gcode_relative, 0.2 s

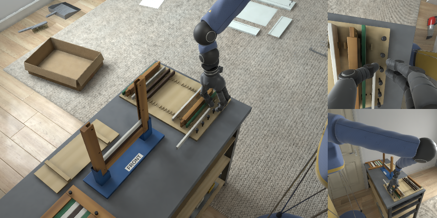R 573 -241 55, -21 2 -98, -97 12 21, 16, tips 0 -20 177, 15 19 178, -15 19 179. Base. Camera 262 712 1189, 33 -55 -76, -87 -49 -2

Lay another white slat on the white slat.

G91 G1 X2.8 Y7.5 Z20.4 A0.0 B-1.1 C0.0 S18.0
M100 (thumb) 0.0 -1.0 -0.1
M100 (middle) 0.0 1.1 0.0
